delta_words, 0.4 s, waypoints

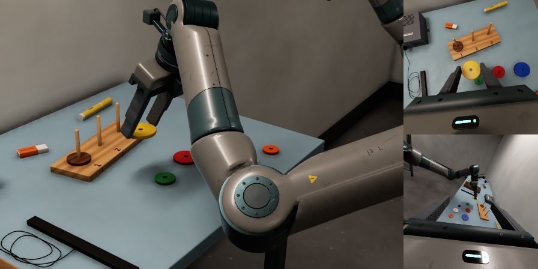R 231 283 1377, -54 23 -81, -83 -27 48, 128. L -108 490 1051, -38 87 31, 63 0 77, 59. Camera 607, 1 44 90, 100 -2 0

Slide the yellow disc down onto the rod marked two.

R away 1 tipaway 0 L left 99 away 112 cw 8 tipleft 1 close 10
